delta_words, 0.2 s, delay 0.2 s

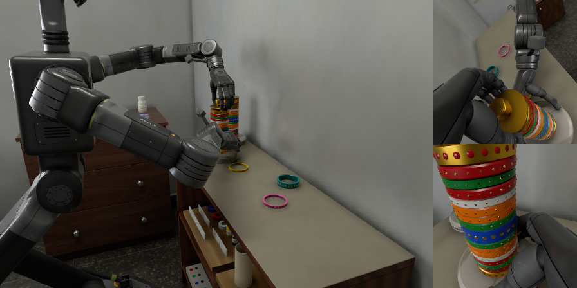R 10 429 1161, -26 71 65, 86 -14 50, 96, tips 17 -10 122, 21 105 124, 4 105 125, -12 105 122, -28 102 104. L 6 262 1176, 0 100 0, -38 0 92, 67, tips 15 -7 125, 21 -88 126, 4 -89 125, -12 -84 122, -27 -82 111. Base. Camera 475, 0 34 94, 100 1 0

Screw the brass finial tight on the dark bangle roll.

R right 1 down 5 tipaway 0 close 1t494504501i500500500m500500500r500499501l500501499 L right 1 away 1 cw 21 close 20t501471496i499519499m500511498r500503500l499499498 B500500500
